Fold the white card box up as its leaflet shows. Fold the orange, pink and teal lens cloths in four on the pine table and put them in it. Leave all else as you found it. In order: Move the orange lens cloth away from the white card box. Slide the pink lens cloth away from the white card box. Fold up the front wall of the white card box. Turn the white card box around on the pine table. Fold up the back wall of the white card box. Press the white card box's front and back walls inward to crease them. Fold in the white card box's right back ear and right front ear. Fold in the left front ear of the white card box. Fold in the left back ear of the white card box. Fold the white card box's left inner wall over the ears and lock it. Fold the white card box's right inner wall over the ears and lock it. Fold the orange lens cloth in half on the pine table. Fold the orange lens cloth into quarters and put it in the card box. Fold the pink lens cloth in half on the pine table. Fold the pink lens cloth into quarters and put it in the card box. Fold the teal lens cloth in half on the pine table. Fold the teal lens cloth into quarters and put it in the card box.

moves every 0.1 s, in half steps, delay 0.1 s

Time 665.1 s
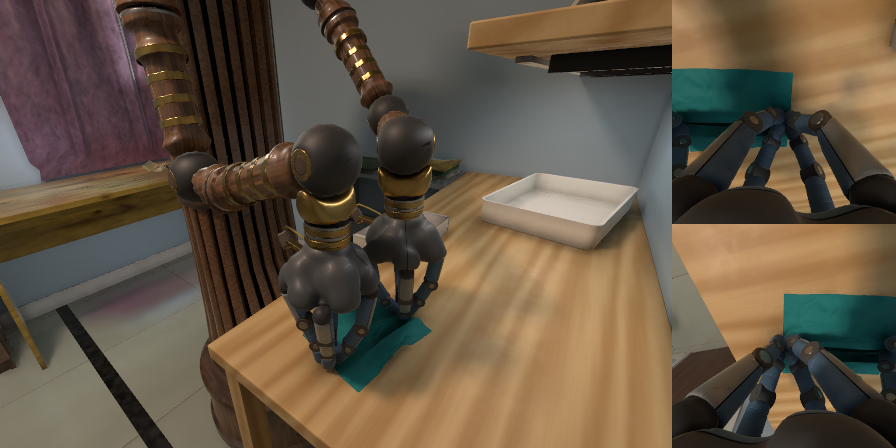C523 R496588333497600498599503490003t500489684i510500683m501511683r490500684e426539407 L528588358504600502511497599004t500513680i511503683m498490683r487501682e535516460

R499508503t500518491i482501490m499484488r520500490 L500510504t500484492i482497485m502520485r524499488
Rt500523488i475501485m499478483r527501485 L500508504t500483491i478498484m502523484r526499486
Rt500524488i474501485m499477484r528500485
Li478498486
hold
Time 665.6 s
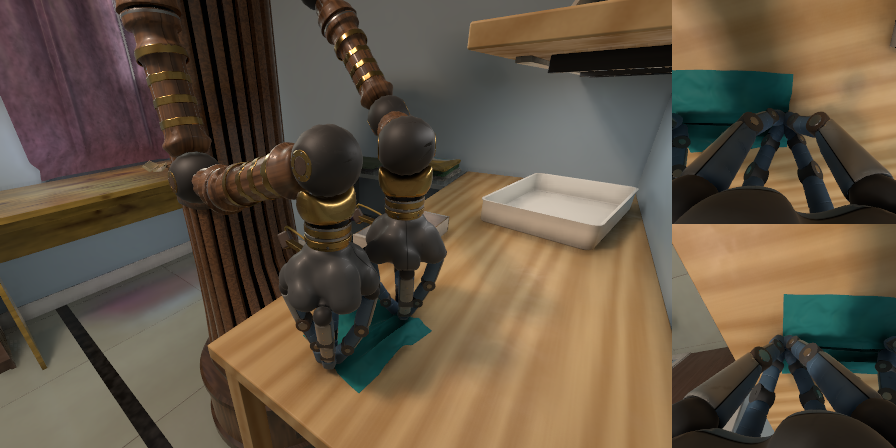C523 R496588333497600498599503490001t500490683i509500683m500511681r491500683e426539407 L528588358503600503511497599001t500510680i512502681m499489681r491500682e535517461

Lr525500486
R499504503 L500502504
R499500503499500498500 L500498504498500501500
R499494503498500496500 L501494506
R499490503498500496500 L501490506496498502500
R498486501500500496500 L500484504496498502500
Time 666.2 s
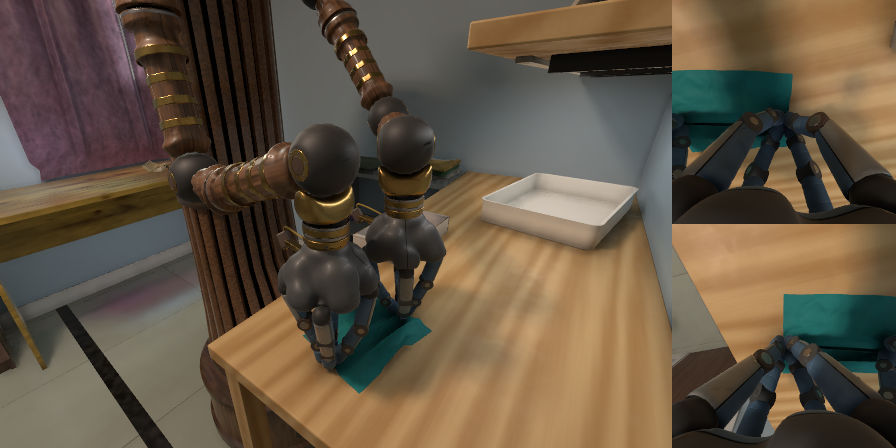C523 R496588333498600498599501490000t500491683i510501683m501511681r491501683e425539408 L528588359503600501511498599002t500510680i512502681m499489681r491500683e535518462

R498482501500500496500 L500482504496500502500
R501480502498498494500 L499482503496500500500
R501482502498498494500 L499482503496498500500
R500480500498498494500t500507497i495499497m499495498r506499498 L499480503495496498500
R501478497496496495500t500503496i496499496r503499496 L501480502494496496500
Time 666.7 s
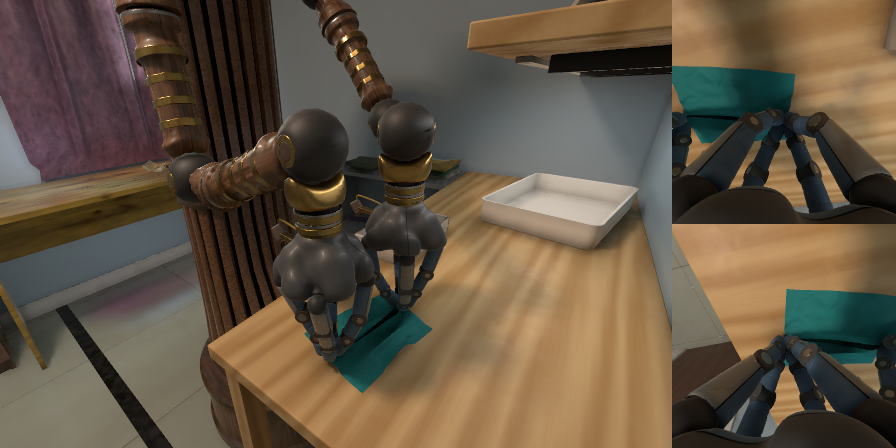C523 R496583333503600497599497491001t500491683i510501683m501511682r491501683e424539409 L528583359503600497509502600001t500510680i512502681m499489681r491500683e535519465

R503478497494494496500m499494497r504499495 L500478500494496496500
R505478496494496496500 L498476501496496495500
R505478496496496495500m500494497 L498476501496496495500
R505476496496496495500t500506496i493500496m500493496r507500496 L498478501496496495500
R505476496494496496500i493501496 L498478501494496496500
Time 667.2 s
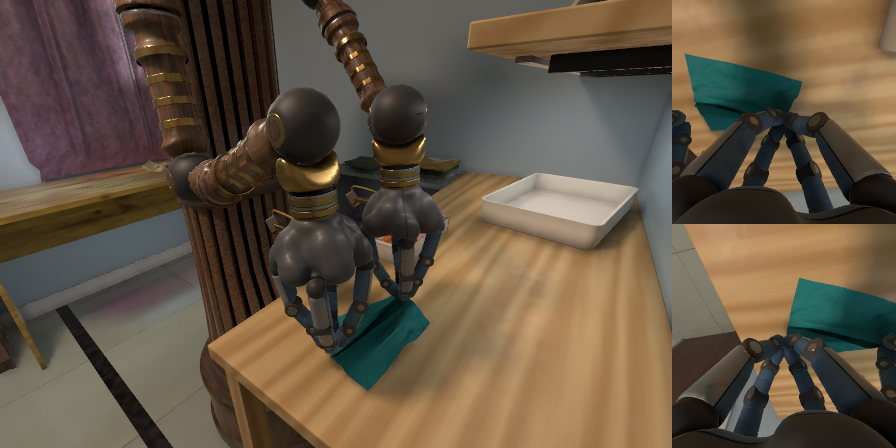C523 R497577331508599492600492495003t500489682i511500682m500511682r488500682e424539409 L528577358507599493505507600001t500510680i512502681m499489681r491500683e535520466

R505478496494496496500r508500496 L498478501493496494500
R503478497496494495500t500507496i492501495m500492495r509500495 L500480500495494493500
R503480497496496495500m500491495 L500480500496496495500
R503482497496496495500m499491495r509500495 L500482500496496495500
R503482497496496495500t500507496i491501495r509500495 L498482501496496495500
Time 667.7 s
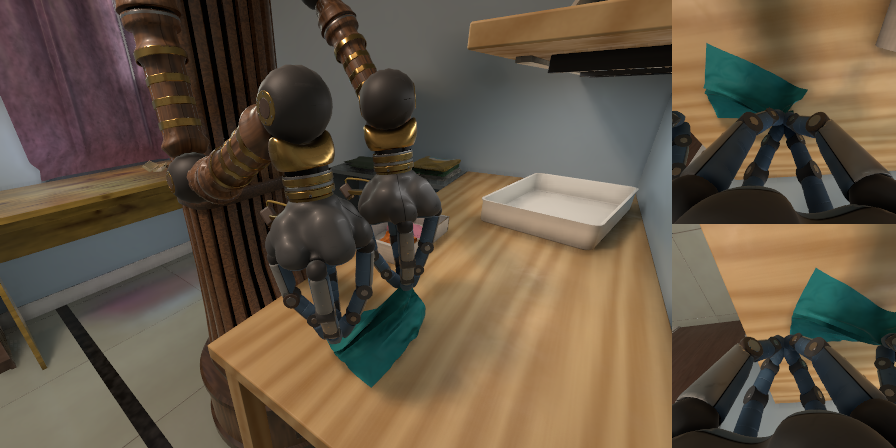C523 R499572329512599488599488500002t500489681i511500681m500511681r489500681e424539409 L528572357512599488502512599001t500510680i512502681m499489681r491500683e535521467

R501482497496498495500 L498484501
R502486499497498497500 L501486502497498497500
R502488499497498497500i492502495 L501486502497496497500
R504488498497498497500m500491495r509501495 L498488501497498497500
R502490499t500506496i492502496 L500492500
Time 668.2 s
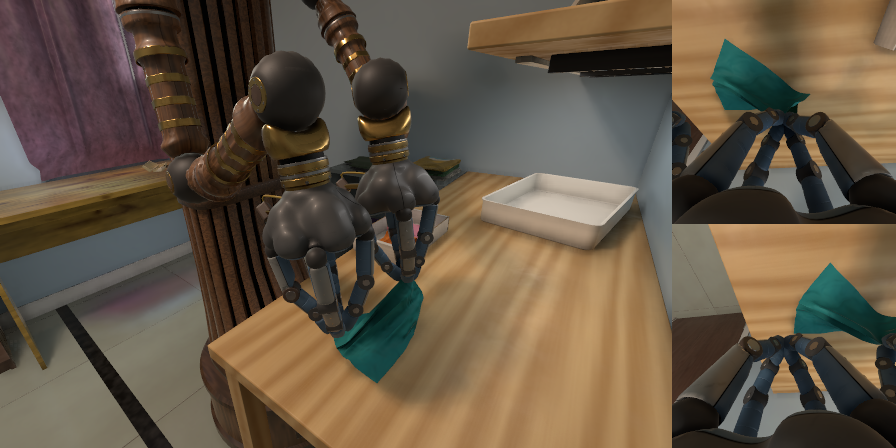C523 R499568328516598485599484503002t500489680i511500680m500511681r489500681e424540409 L528568357515598486499515599001t500510680i512502681m499489681r491500683e534521468

Rm500492495 L501496502499500498500
R499498503i492501496r508500495
Rm499492496
Ri493501496m499492496
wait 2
Rt500505497
R499500503t500502498i496501497m500495497r505499497 L500500504498500501500
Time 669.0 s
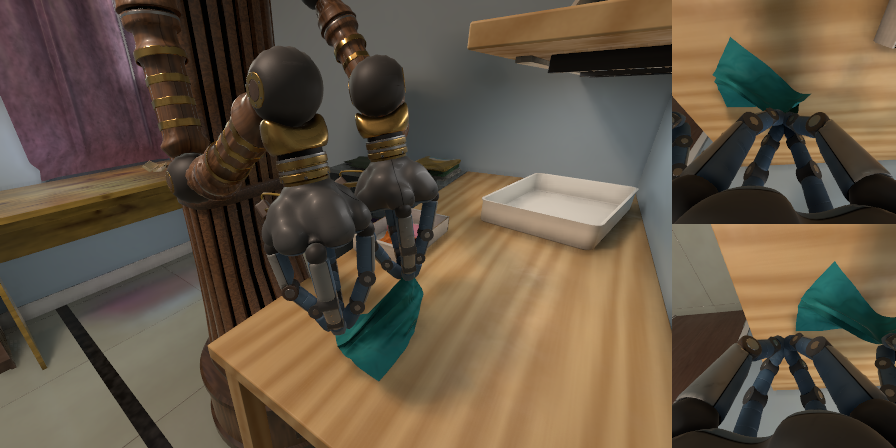C523 R499567327516598485599484503003t500489680i511500680m500511680r489500680e424539409 L528567357516598485499515599001t500510680i512502681m499489681r491500683e534521468

R498502505501502502500t500491499i508501499m500507498r493499498 L500500504497500503500
R497504508501506502500t500481500i522501500m500522500r480500499 L499500503495502504500
R498506510501508502500t500478500i526502500m500526500r476500499 L501498502495502504500
R498508510503508503500t500483499i519500500m500519500 L500500504495502504500
R497508508503508503500t500492499m500508499r490500500 L500500504493504505500
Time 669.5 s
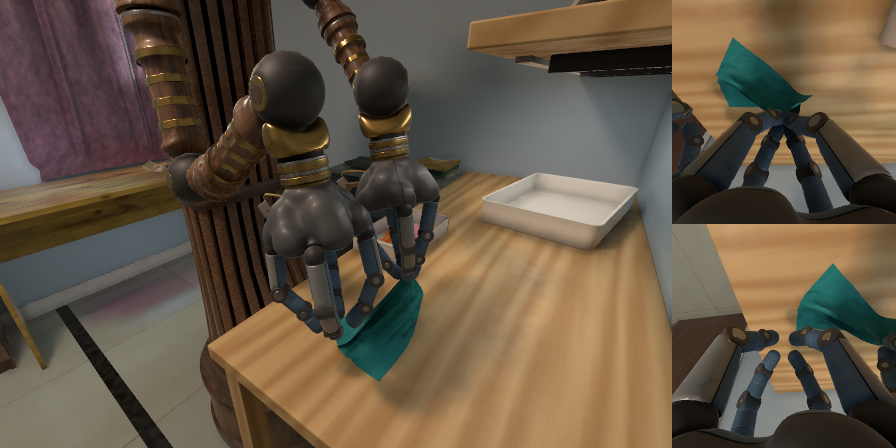C523 R499569328514598485599486499042t500469679i531502679m500531679r471500679e424540410 L528567357513597482500518598001t500510680i512502681m499489681r491500683e534523470

R498508510503508503500i502499500 L500502504492504508500
R497510512504508505500r500500501 L500500504492504508500
R497510512504510505500t500501500i499500500m500499500r501500500 L499500503492504508500
R498512512504510505500i499500500 L502502504492502506500e505506515
R498512512504510505500 L502502504492502506500
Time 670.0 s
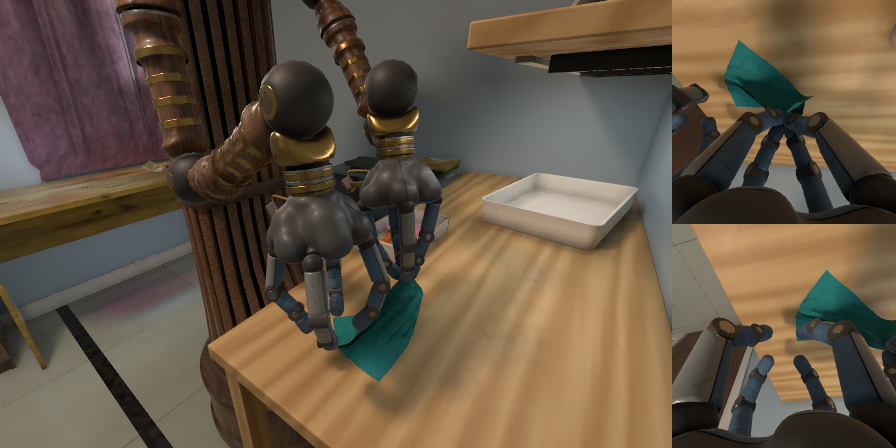C523 R498572331509599488599489489050t500465678i536501679m500535678r465500679e424540410 L528568357506597475502525597001t500510680i512502681m499489681r491500683e534525476

R498512512504512505500i499500500 L500500504492504508500
R498512512504512505500t500501500i499499500r501500500 L500500504492504508500
R498512512504510505500i499499500 L500502504492504508500
R500512511503510503500 L500502504492504508500
R500514511503510503500 L501500502491504508500
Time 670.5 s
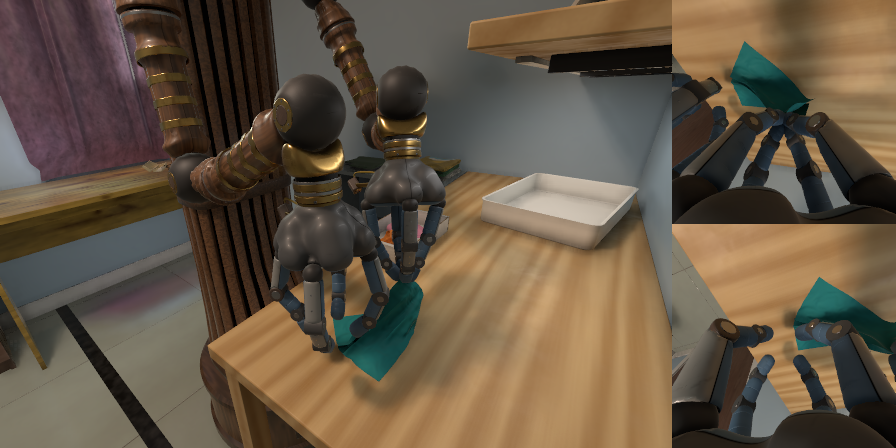C523 R498576333504600492598494479048t500466678i534500679m500534678r466500679e425540409 L527569357498595468503532595001t500510680i512502681m499489681r491500683e532528481

R500514511504510505500 L501502502492504508500
R502512510504510505500 L499502503492504508500
R502512510503510503500 L500500504492504506500
R503512512503510503500 L502500504493504505500
R502510510503508503500 L500500504493502505500
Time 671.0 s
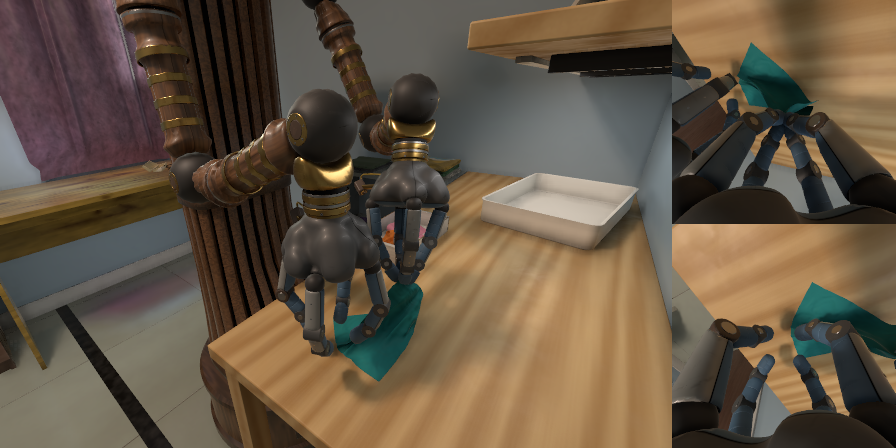C523 R498580336500600495595499469048t500466678i534500679m500534678r466500679e426539408 L527569357491592462504539592001t500510680i512502681m499489681r491500683e530530485

R503508507502508504500 L499500503493502505500
R501508508502506504500 L499500503495502504500
R501508508503506503500 L500502504496502506500
R502506506
hold
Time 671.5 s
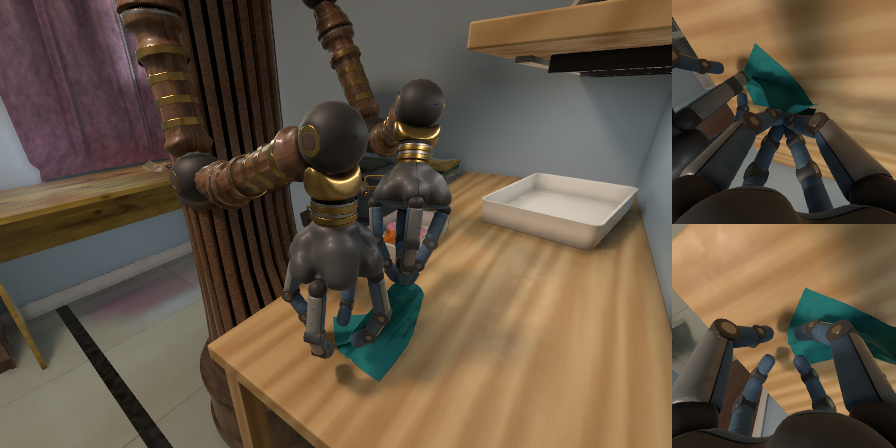C523 R499583337497600498593502463048t500466678i534500679m500534678r466500679e427539408 L527570357485590458504543590001t500510680i512502681m499489681r491500683e529531488

hold
hold
hold
R499502503
R499504503500502500500
R500506504
